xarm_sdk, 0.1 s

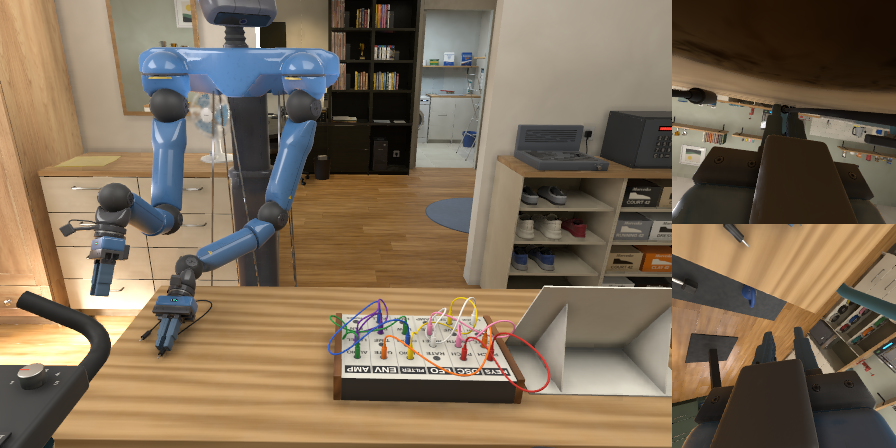R 625 -227 965, 53 -6 -85, 64 69 35, 28. L 624 -97 818, 87 -5 -50, 6 100 0, 10. Base. Camera 1520 322 1469, -94 0 -35, 0 100 1
right.set_servo_cartesian([625.2, -226.8, 964.8, 157.7, 23.5, 127.7])
right.set_gripper_position(257)
left.set_servo_cartesian([623.8, -96.7, 818.1, -180.0, 60.2, 176.5])
left.set_gripper_position(94)
base.move(0.0, 0.0, 0.0)

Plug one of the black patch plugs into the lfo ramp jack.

right.set_servo_cartesian([620.6, -223.0, 958.3, 157.9, 25.6, 128.2])
left.set_servo_cartesian([624.0, -96.7, 827.8, -179.8, 60.0, 176.6])
left.set_gripper_position(0)
base.move(0.0, -0.2, 0.0)
